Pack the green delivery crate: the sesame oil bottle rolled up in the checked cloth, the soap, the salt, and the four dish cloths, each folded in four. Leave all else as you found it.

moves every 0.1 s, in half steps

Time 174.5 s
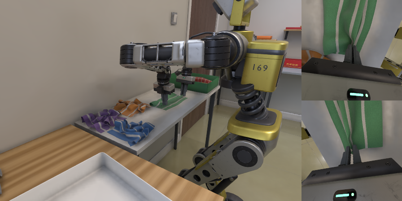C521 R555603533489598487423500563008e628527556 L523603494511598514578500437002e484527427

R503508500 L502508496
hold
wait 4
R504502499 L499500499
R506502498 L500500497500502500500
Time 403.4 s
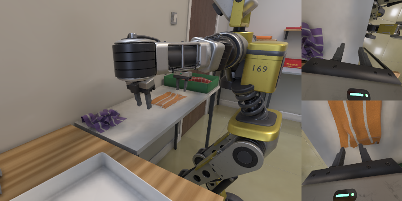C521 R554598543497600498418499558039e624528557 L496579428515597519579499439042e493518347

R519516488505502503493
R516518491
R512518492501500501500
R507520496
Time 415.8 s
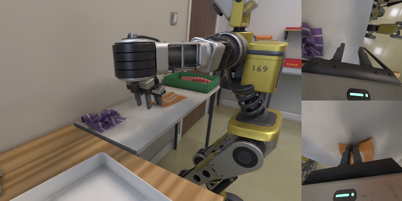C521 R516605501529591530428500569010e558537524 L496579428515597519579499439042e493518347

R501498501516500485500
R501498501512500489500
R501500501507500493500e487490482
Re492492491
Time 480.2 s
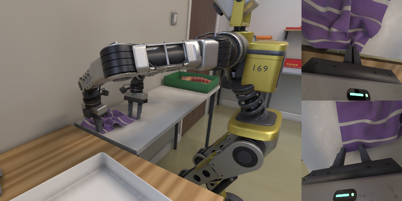C521 R482606457491598485414500551040e548539501 L447606425508599511579501439002e482523366

R499508499500500500493
hold
hold
R499506501
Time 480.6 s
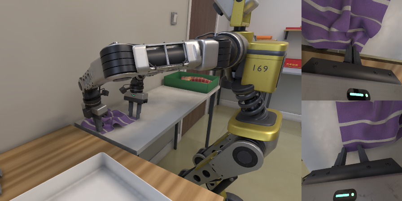C521 R482606457491598485414499551033e548539501 L447606425508599511579501439002e482523366

R499506501500500500497
R499508501
R499508501500500500494
hold
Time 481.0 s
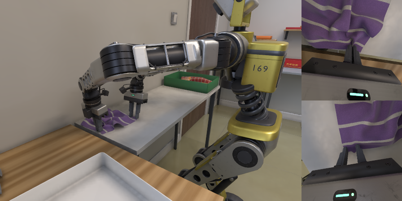C521 R481606457491598485414499551025e548539501 L447606425508599511579501439002e482523366

R499508501500500500496
hold
R497508503499500499495
hold
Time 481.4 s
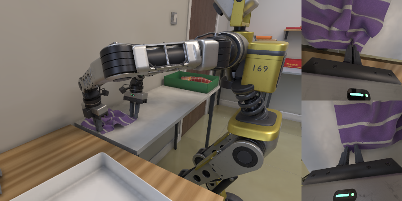C521 R481606457491598485414500551016e548539501 L447606425508599511579501439002e482523366

R499508501500500500495
hold
R499508501501500499497
R497508503
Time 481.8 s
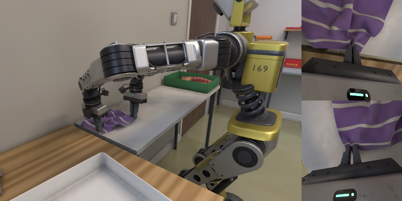C521 R481606458491598485414500551008e548539500 L447606425508599511579501439002e482523366

R499510501500500500497
R499510501
R499508501
R497510503
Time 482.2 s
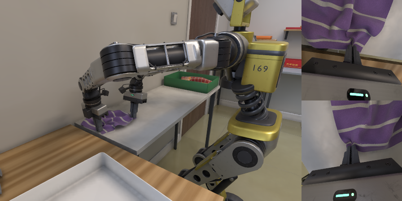C521 R481606458490598485414499551002e548539500 L447606425508599511579501439002e482523366

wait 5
R499508501
hold
hold
R499510501
hold
hold
hold
hold
R499508501
hold
R499510501
hold
hold
hold
hold
R500508503
hold
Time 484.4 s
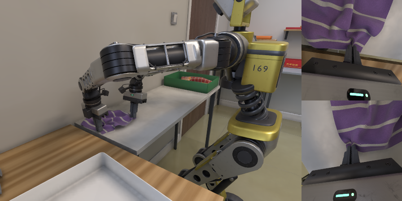C521 R480606458490598485414499551002e548539500 L447606425508599511579501439002e482523366

R499510501
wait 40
R499502501
hold
hold
R499502499
R500502500
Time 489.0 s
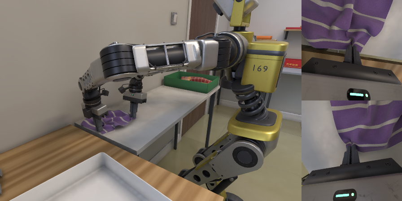C521 R480606458491598485414499551002e548539500 L447606425508599511579501439002e482523366

hold
hold
hold
R499502501500500500505
hold
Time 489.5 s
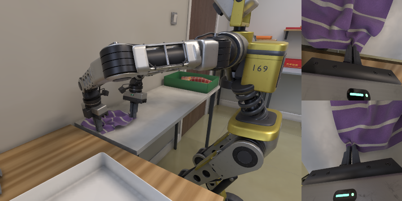C521 R480606458490598485414499551005e548539500 L447606425508599511579501439002e482523366

R499502501500500500495
hold
hold
hold
R499502499
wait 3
R500500500 L504508496
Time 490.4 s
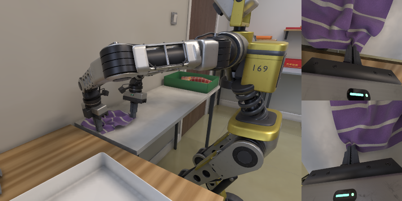C521 R480606458490598485414499551001e548539500 L447606425508599511579501439002e482523366

R503498500499502499500 L504502496
R505488503 L507494496
R508476503 L507484496501502499500
R511470503 L510478496
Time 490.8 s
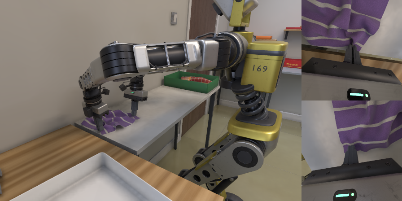C521 R481603458491598485414500551000e548537502 L448605424509599511579500439002e482523364

R512472505499502501500 L510476496501500499500
R508482503 L506486498
hold
hold
R500500500 L500500500
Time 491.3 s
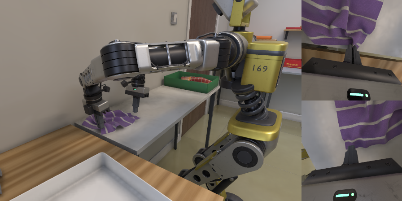C521 R483599459490598484415500552000e549535506 L449601424509599512579500439002e483522362

hold
hold
R499502501501500499513
R500502503501502499539
R500504503503502497500
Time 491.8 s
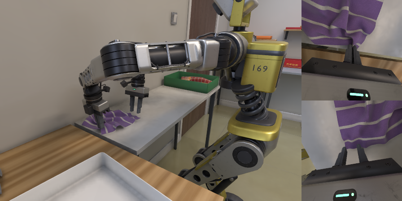C521 R483599459491598485415500553031e549535506 L449601424509599512579500439002e483522362

R498506504503502497516
R497510503503502497500
R500514503503502497500
R500518500503502500500
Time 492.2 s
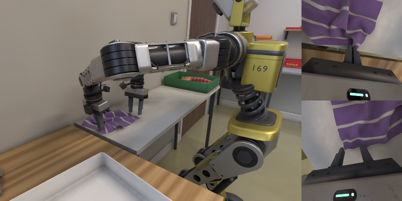C521 R483602460492599487416500554047e548536504 L449601424509599512579500439002e483522362

R499520501503502500500
R499520501501502499500
R500516500
hold
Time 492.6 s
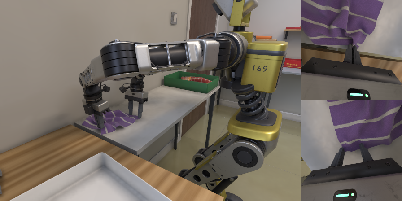C521 R483606460493599488417500555047e548538502 L449601424509599512579500439002e483522362

R500502500
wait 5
R500498500
hold
hold
hold
R500502500
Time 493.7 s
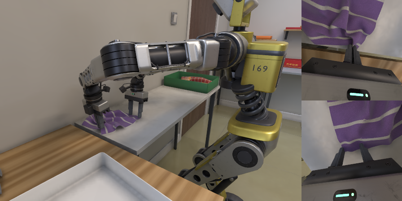C521 R483605460493599488417500555047e548538502 L449601424509599512579500439002e483522362

R500504500
R500506500
R499506499
R499508499
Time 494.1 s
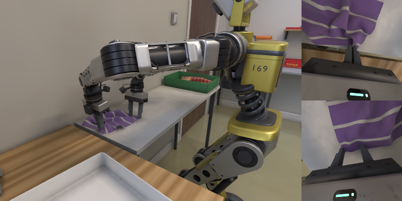C521 R482606460493599488417500555047e548538502 L449601424509599512579500439002e483522362

R499510499
R501510499500500500492
R503508497
R506508498500500500495
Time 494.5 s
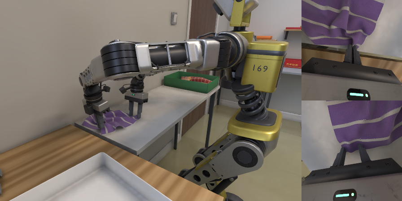C521 R482606460492599489416500555039e548538502 L449601424509599512579500439002e483522362

R506508498
R506508498499500499495
R507508496
R507506496499500499494
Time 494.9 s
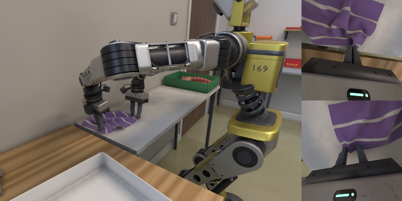C521 R483606459492599488416500555029e548538502 L449601424509599512579500439002e483522362

R507508496
R506508498500502500495
R507508496
R507508496500500497494
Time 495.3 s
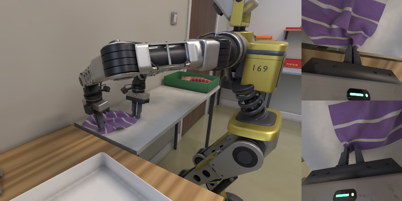C521 R484606458491599488417499556018e548538503 L449601424509599512579500439002e483522362

R507508496
R507508496500500500496
R507508496500500500500
R507508496499500499495
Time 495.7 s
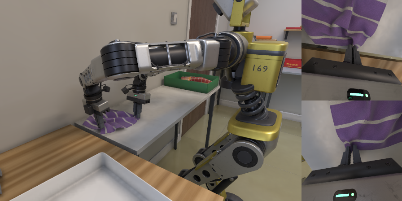C521 R485606458491599489417499555008e549538504 L449601424509599512579500439002e483522362

R507510496
R506508498
hold
hold
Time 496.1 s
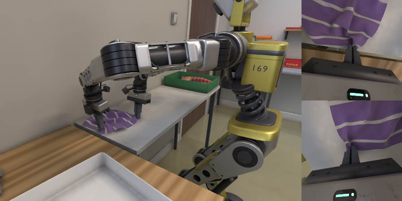C521 R486606457492599488417500555002e549538504 L449601424509599512579500439002e483522362

hold
R503502500 L500498500
R504496499 L501496499
R503484500 L504492499
R503474500 L506490498
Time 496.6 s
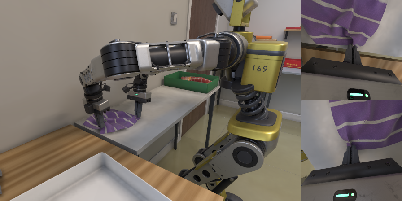C521 R486604457492599488417500555002e549537505 L450600424509599512579500439002e484521361

R506468500 L507486496
R507466499 L509484495501500499500
R507464502 L512482495
R507464502497500500500 L513480497
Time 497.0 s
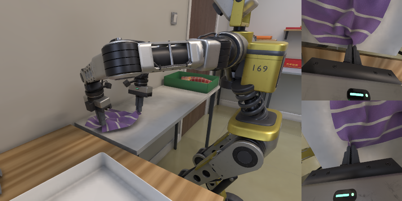C521 R488597457492599488417500555002e549534507 L452597423510599512579500439002e485521359

R510462502 L514476498
R514460504 L516472497
R518456505 L521468497501500499500
R521454508 L526464499
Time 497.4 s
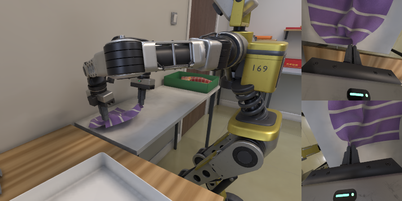C521 R491588458492599487417501555002e550529512 L456590422510599513579500439002e487519355

R523452511499502501500 L531460499
R529450514 L533456500
R532450517 L535456503501500499500
R532452517 L537456505
